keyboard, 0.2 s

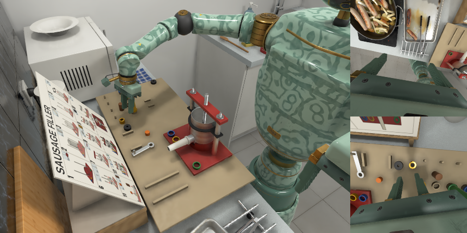R -199 596 712, -13 98 -13, -73 0 69, 32. L 225 318 138, 0 100 0, -48 0 87, 110. Base. Camera 730, -1 67 74, 100 1 0

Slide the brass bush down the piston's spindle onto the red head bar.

R> a19 f18 s2 k1 e2
